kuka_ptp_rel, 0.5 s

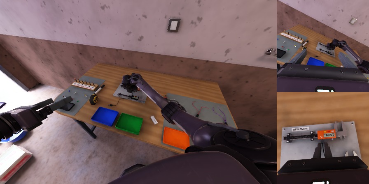R joints 45 13 -29 62 -44 -81 -79, 684 -204 28, 36 -30 -88, -63 -78 1, 11. L joints -2 56 29 142 -61 -5 -71, 459 177 324, 71 -61 -35, -52 -79 33, 110. Torso joints 736. Camera 130 -29 609, 64 -26 -72, -37 -93 0

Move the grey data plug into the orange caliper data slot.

R: PTP_REL {A1 0.64, A2 0.09, A3 -0.50, A4 -1.11, A5 0.44, A6 0.79, A7 -0.31}
R: GRIP(0.3)
